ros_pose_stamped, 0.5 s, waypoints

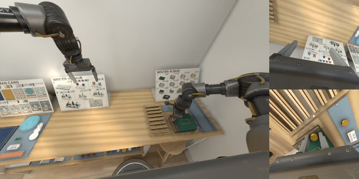R 420 -349 59, 0 0 -100, 91 -41 0, 32. L 563 220 379, 0 0 -100, 0 100 0, 110. Base. Camera 130 -10 713, 69 -9 -72, -12 -99 0
right_pose: {position: {x: 0.4202, y: -0.3495, z: 0.0588}, orientation: {x: 0.839, y: 0.544, z: 0.000, w: 0.002}}
right_gripper: {position: 0.0319}
left_pose: {position: {x: 0.5627, y: 0.2197, z: 0.3789}, orientation: {x: 0.000, y: -1.000, z: 0.000, w: 0.001}}
left_gripper: {position: 0.1100}
base: {forward: 0.0000, left: 0.0000, turn_left: 0.000}

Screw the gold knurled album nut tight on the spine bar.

right_pose: {position: {x: 0.4197, y: -0.3498, z: 0.0585}, orientation: {x: 0.453, y: 0.891, z: -0.001, w: -0.001}}
left_pose: {position: {x: 0.5627, y: 0.2195, z: 0.3790}, orientation: {x: 0.000, y: -1.000, z: 0.000, w: 0.000}}
